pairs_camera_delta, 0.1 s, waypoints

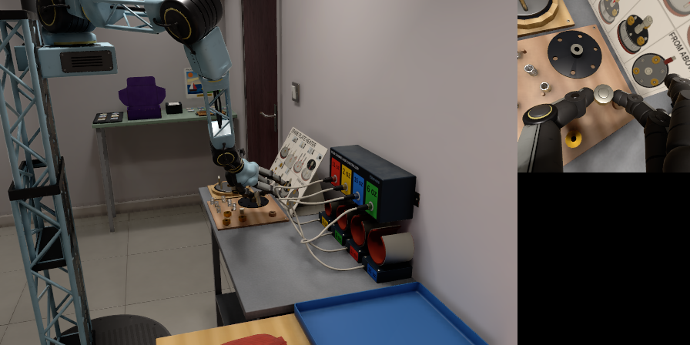R -9 74 1624, 37 53 77, 93 -17 -33, 24, tips 0 -26 175, 30 95 176, 0 22 178, -30 94 176. Camera 668, -2 -95 -32

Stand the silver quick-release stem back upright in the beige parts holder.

position x=+1 y=+1 z=+0 rotation rx=+3.8 ry=+3.3 rz=+2.5 grip=-14 thumb thumb_x=+0 thumb_y=+10 thumb_z=-4 index index_x=+0 index_y=+1 index_z=-1 middle middle_x=+0 middle_y=-16 middle_z=-6 ring ring_x=+0 ring_y=+0 ring_z=+0
